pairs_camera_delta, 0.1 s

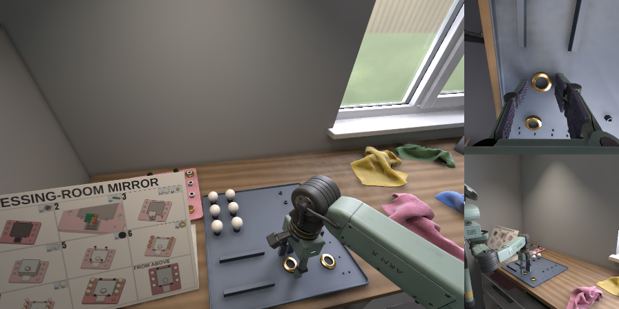R 161 286 501, 0 83 56, -25 -55 80, 50. Base. Camera 549, 0 -82 -57

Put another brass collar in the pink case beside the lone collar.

position x=-1 y=+4 z=+3 rotation rx=+0.0 ry=+0.4 rz=+0.2 grip=-20 | base forward=+0 left=+0 turn_left=+0.0
